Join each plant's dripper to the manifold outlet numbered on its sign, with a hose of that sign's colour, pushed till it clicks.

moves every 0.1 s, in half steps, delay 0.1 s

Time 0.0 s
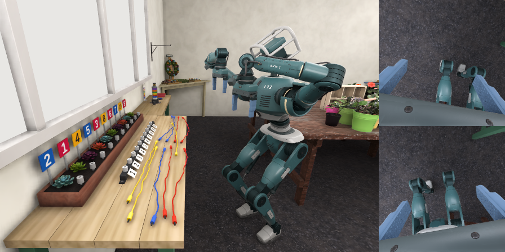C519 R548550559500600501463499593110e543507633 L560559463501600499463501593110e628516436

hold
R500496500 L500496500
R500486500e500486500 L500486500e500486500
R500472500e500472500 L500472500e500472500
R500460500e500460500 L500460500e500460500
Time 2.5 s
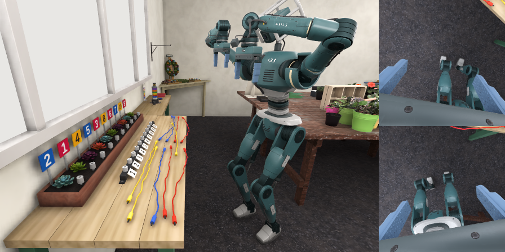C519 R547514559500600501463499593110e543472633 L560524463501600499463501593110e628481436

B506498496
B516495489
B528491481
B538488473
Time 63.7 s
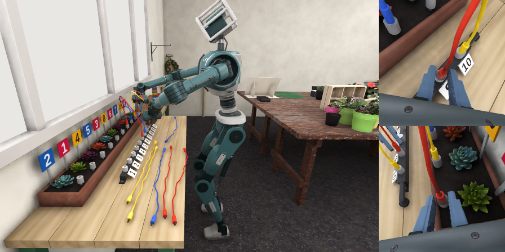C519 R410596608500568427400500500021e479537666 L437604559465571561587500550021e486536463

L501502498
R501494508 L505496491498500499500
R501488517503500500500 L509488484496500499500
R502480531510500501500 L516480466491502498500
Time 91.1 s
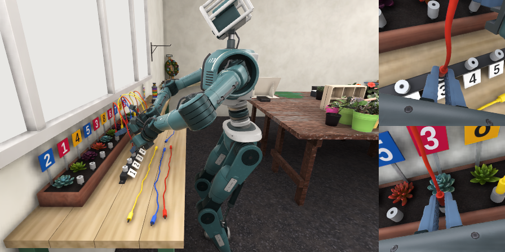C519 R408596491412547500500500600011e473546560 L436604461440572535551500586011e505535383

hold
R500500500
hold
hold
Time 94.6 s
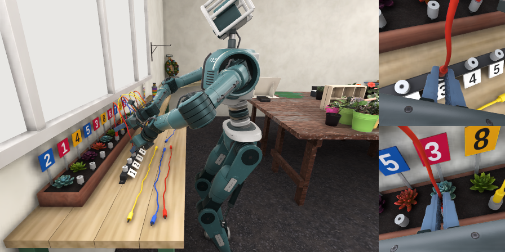C519 R408590491412548500500500600006e472543561 L436604461440572535551500586011e504535384

R505518504501500496500 L497496500
R503508503501500498500 L500496500
R503498500502500501500
R502496501
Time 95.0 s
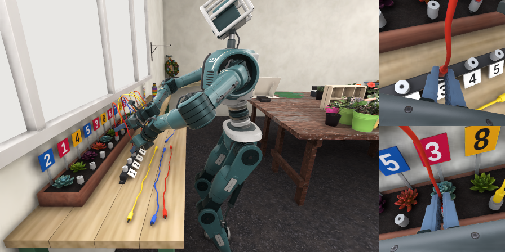C519 R408590491412547500500500600006e472543561 L436604461440572535551500586011e504535383

hold
hold
R502496501499500502515 L500496500502500501510
hold
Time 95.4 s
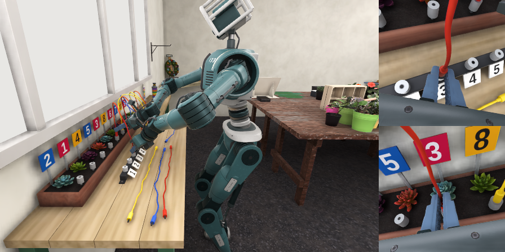C519 R408590491412547500500500600006e472543561 L436604461440572535551500586011e505535383

hold
hold
R504496498501500498500e496490499 L507502495
R514490499503498497500 L514492493498500499500
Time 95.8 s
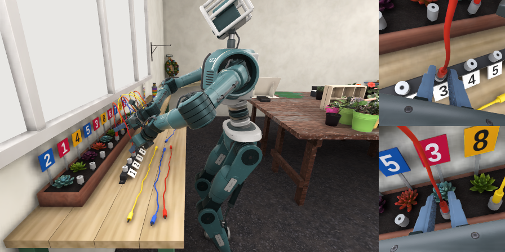C519 R408589491411547500500500600021e472543562 L436604461440572536551500586021e505534383

R530484502507496495500 L523484488496504499500
R547480506512494492500 L533480486493508496500
R567482510517490486500 L537482484488510495500
R584492516521486481500e495478527 L538490490487510494500
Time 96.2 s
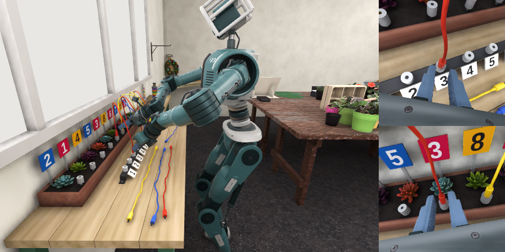C519 R416586491414551500496494600021e471540564 L442600459442574535554502584021e508531380

R589502529524486478500e495478530 L535496499485512493500
R587510537526484475500e497478531 L532502506482514493500
R579514546526484475500 L528504513481516492500
R571514553526484475500 L524504521482516490500
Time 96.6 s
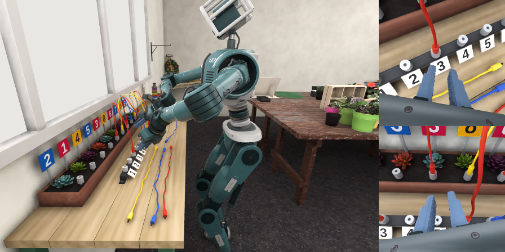C519 R434586498423564500483478596021e470536570 L449599459449580531562509578021e509528379

R564516560526482475500 L522506527482516490500
R555518565526482475500 L519506530481516492500
R548518570526482475500e507474553 L518506534482516493500
R543518576525482474500 L517506538484516491500
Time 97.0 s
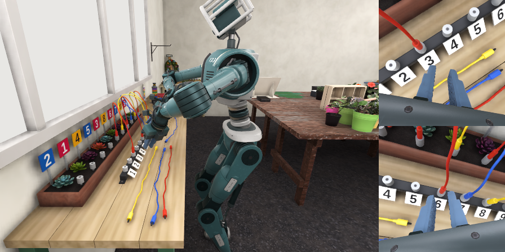C519 R447589511435576504466466587021e471533580 L453600465458587525571515569021e501527384

R536518581525482474500 L515504541482516490500
R532520585525480474500 L512504544479516490500
R528518587525480477500 L512506547481518492500e441494560
R524518589525480477500 L512506550481518492500
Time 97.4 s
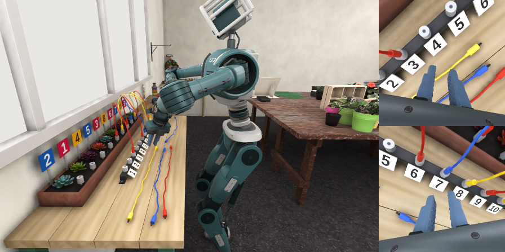C519 R454593528449585510447459574021e475528593 L456602474467593518580518558021e491528393

R521518592524480475500e532468561 L512504550481518492500
R519518595524480475500 L511504552481518492500
R519518598524480475500 L510504553481518492500
R519518598524478475500 L510506553481518489500
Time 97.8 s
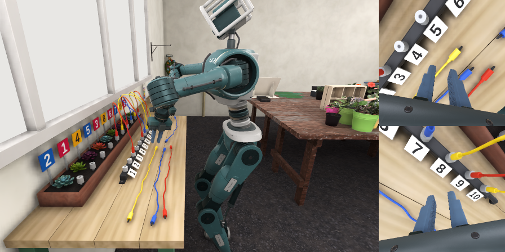C519 R459597548462590519430458557021e481522606 L459603485474596509588519544021e479526407

R518516599524478475500 L511504554481520489500
R516516601524478478500 L511504554481520492500
R515514602524478478500e544480543 L511504554481520492500e473492587
R516514601524478478500e543480536 L513504553481520492500e478494587
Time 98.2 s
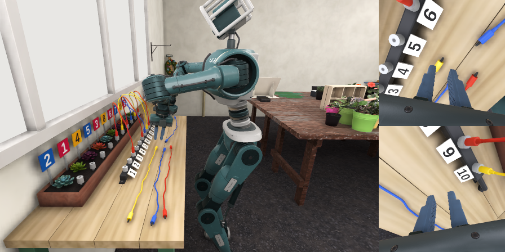C519 R463600569473592529415463538021e492519618 L461604496482598498594518528021e471527424

R516512601524478478500e550496537 L513502553479520490500
R519514601525476477500e556510540 L515504553479520490500
R521512602525476477500e558514537 L517502551481520492500
R523510602524476478500e561512534 L516504548481522492500
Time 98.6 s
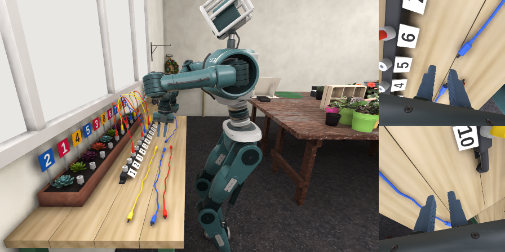C519 R466603590482589541405473517021e502517627 L464605508488598485598513511021e468526442

R525508600523476480500e562512529 L518502547479522490500
R529508598524476478500e562512526 L521502547479522490500
R530508597524476478500 L520500544481520492500
R530506591523478480500 L521500539481520492500
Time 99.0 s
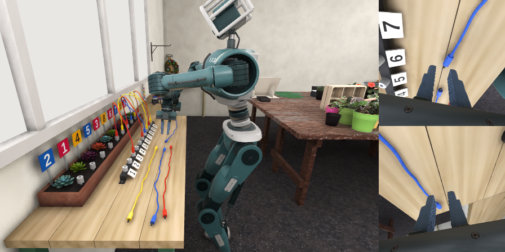C519 R472605611488584553401488496021e516520633 L468605518492596473600507494021e469527460

R527504576519480484500 L520502533482518493500
R521502555515486489500 L515500523488514495500
R512502532508492494500 L508500512494508498500
R505500512504496498500 L502500504
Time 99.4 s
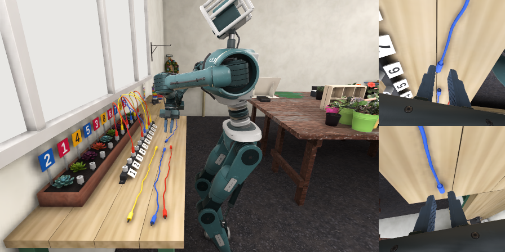C519 R477606625489578561401499484021e525520637 L472605523493593464598501482021e473529473

hold
hold
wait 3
R498500499
R496500499
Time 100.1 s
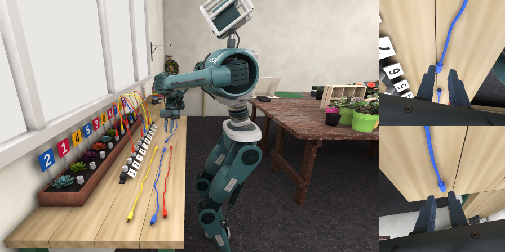C519 R478606627488577562402500482021e526520637 L472605524493593463598500481021e473529474

hold
R500500500
hold
R502500501 L500502497
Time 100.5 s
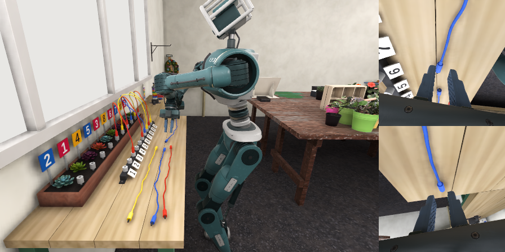C519 R477606627488577562402500482021e526520637 L472605524493593463598500481021e473529474

R499508510506500500500 L496512489494500500500
R496518520510500501500 L494522479490502502500
R494530532513500503500e484516494 L491534471487506502500
R494536537513500503500e485524493 L489542464487506502500
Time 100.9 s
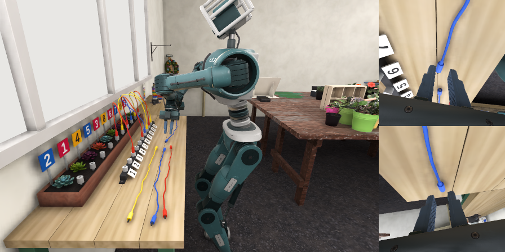C519 R477607629488575565402500482021e524520636 L471607522492591460598500481021e473530474

R495534527510500501500e488522495 L492538472490504502500
R497528516506500500500e487516494 L493530484
R499518507 L498520493
R500508503
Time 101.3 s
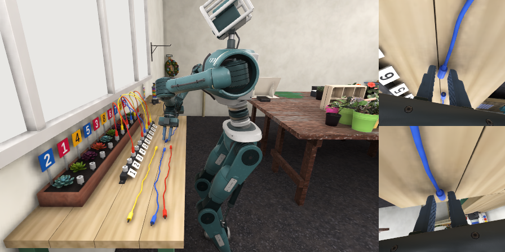C519 R476614634487570570402501482021e522525635 L470615516489588454597500477021e474534474

R500504500 L500508497
hold
R500504500500500500479 L500508497498500499479
hold
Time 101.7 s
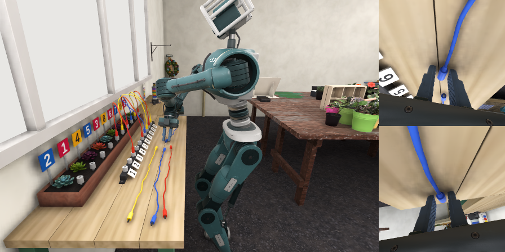C519 R476615635487570571402500482021e521525635 L470616516489588454597500477021e474534474

hold
hold
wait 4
R497496497496500502500 L500500500504498501500
R497486495492502503500 L500488500507498501500
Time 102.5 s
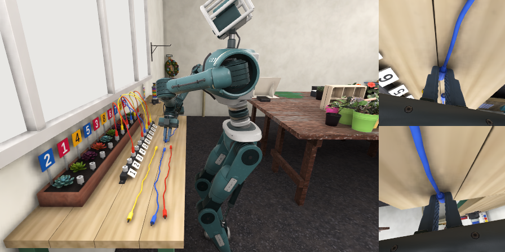C519 R476615635488569571402500482011e521525635 L470616516490588454597499477011e474534474

R496468486486508507500 L498468493513496500500
R494452474482512508500 L499450483517496499500
R487442460482514508500 L493438465520494498500e471450423
R482438447482514508500 L489432451521494500500
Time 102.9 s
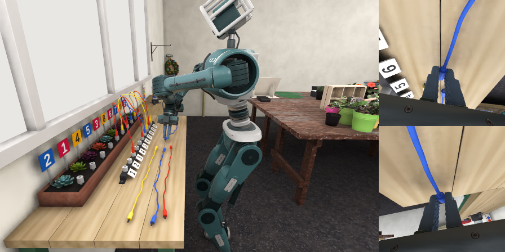C519 R475609632488575565401495487011e526522636 L469610514490592461598502480011e471530467

R478436439479516509500 L484428439521494500500
R475436434478516510500 L484430433521494500500
R475440428478516510500 L480432431521492500500
R474444423477516512500 L480438431523492498500
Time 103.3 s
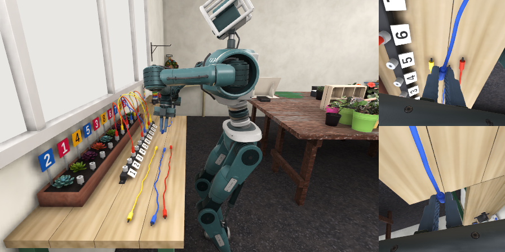C519 R470596619489583554401487500011e526519637 L466595502491597476599506484011e467519444

R474446417477518512500 L478442431524494500500
R475448415477518512500e459484489 L475448431526494501500
R476454411474518512500e455482485 L472456431526492501500
R476460408474518512500 L472464431527492499500
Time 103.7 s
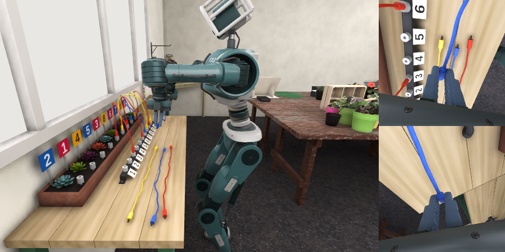C519 R466585604488589543403480513011e520517635 L462583489491599491599508490011e472513418

R477468404475516513500 L471470436527494499500
R478472402475516513500 L467474437526494501500
R480478401475516513500 L467484440526492501500e564502426
R478482400474518512500e445498469 L466488442527492502500
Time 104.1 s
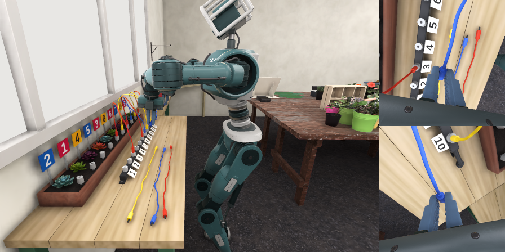C519 R460577582483595526408475531011e509515631 L455575473491599512600509497011e485513397

R479488398474516512500e446498467 L465494446527494502500
R479494398474516515500e446500464 L464500450528494501500
R479502398474516515500e447506460 L461508456528492501500
R479504398474516512500e448512456 L457510461527492502500e526512482
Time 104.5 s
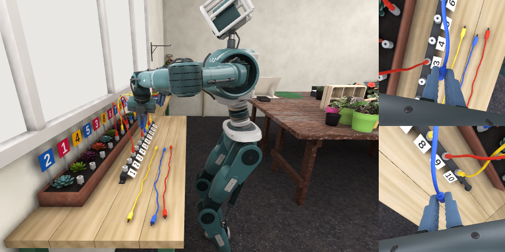C519 R456574561476596512416474547011e498515624 L448574462489595530599510504011e498514385

R479508398474516512500 L456514465527494502500e527522484
R481514399474516515500 L455516469527494502500e520530489
R481520399474514515500 L454522477527494502500
R480522401474514515500 L451522484527494502500
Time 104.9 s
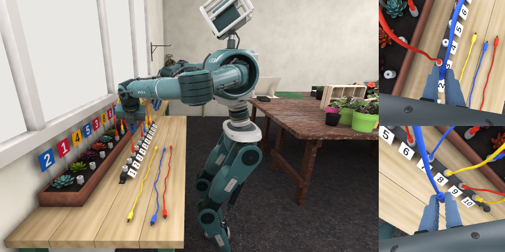C519 R452575542469595499423476560011e487518614 L440577455487588546599509510011e504519381

R478528402473514513500 L448522493527492502500
R477532404473514513500 L443522502527492502500
R474538407473516513500 L440520515528494501500
R473544411471516515500 L435518526530494502500
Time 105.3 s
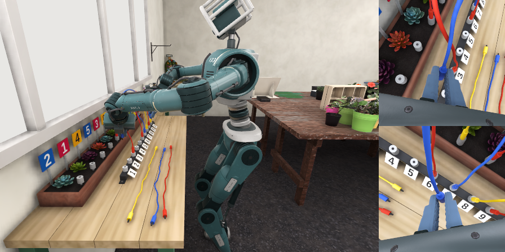C519 R447581518458589484434482573011e479527602 L428582452483575564598507517011e502526383

R470548419471514515500e489556451 L434512541530494502500e459540544
R469548429471512515500 L433508551530494502500e453538552
R470546446474512515500 L444508552527494502500
R474546462477512512500 L458516546526494501500
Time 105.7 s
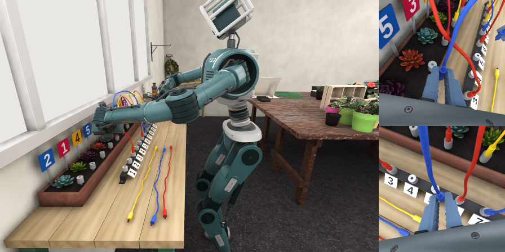C519 R442590502448581473443490581011e477539591 L416585458481562576598504521011e493534392

R480536480482510508500 L477518530518496500500
R488524492489506507500 L490516518513498500500
R494512498495504503500 L496508507
hold
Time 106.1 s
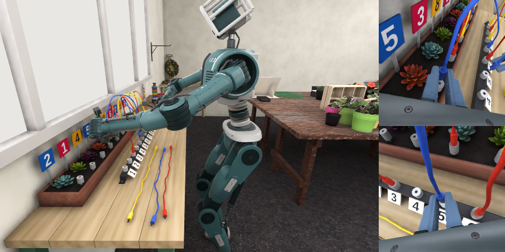C519 R437598495440572466450499586011e479548588 L409588466478548585597500525011e490542399

R499500502500500500500
hold
hold
hold
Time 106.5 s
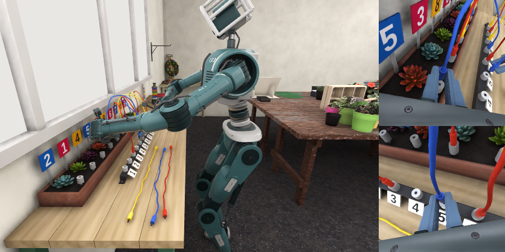C519 R437599494439571465450500587011e480549588 L409589467478547586597500525011e489543400

hold
hold
hold
R498506499 L503508500
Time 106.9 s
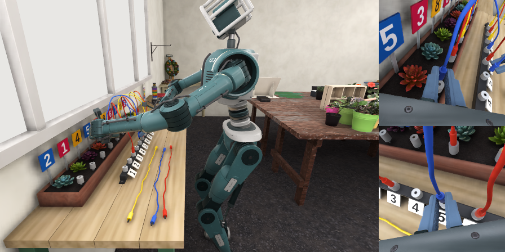C519 R437599495439571465450500587011e480549588 L409589467478547585597500525011e489543400

R497512497 L504516501
R497518497 L504520501
R498518499 L502520501
R499518502501500498500 L503522500498500499500
